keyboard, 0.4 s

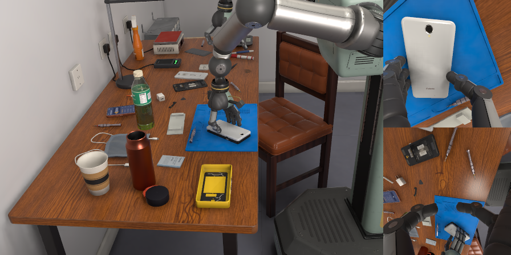R 71 556 1630, -17 99 0, 99 17 0, 29, tips 0 -24 129, 23 102 130, 0 22 131, -23 102 129. L 43 734 1268, -4 100 -4, -70 -6 -71, 64, tips 0 8 143, 23 -78 144, 0 -74 145, -23 -75 145. Base. Camera 770, -4 49 87, 100 8 0

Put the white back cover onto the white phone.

R> x1 L> f2 w1 e1 x15
